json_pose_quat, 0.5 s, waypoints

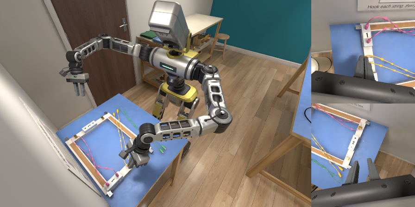R 516 -340 196, 34 22 -91, 53 -85 -1, 23. L 610 154 102, 41 -18 -89, -38 -92 1, 1. Base. Camera 736 403 741, -55 -44 -71, -62 79 -1
{"right": {"position": [0.516, -0.340, 0.196], "rotation": [0.060, -0.941, -0.268, -0.200], "gripper": 0.023}, "left": {"position": [0.610, 0.154, 0.102], "rotation": [0.051, 0.954, -0.189, 0.226], "gripper": 0.001}, "base": [0.000, 0.000, 0.000]}

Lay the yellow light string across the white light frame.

{"left": {"position": [0.617, 0.162, 0.062], "rotation": [0.047, 0.954, -0.189, 0.228], "gripper": 0.000}}
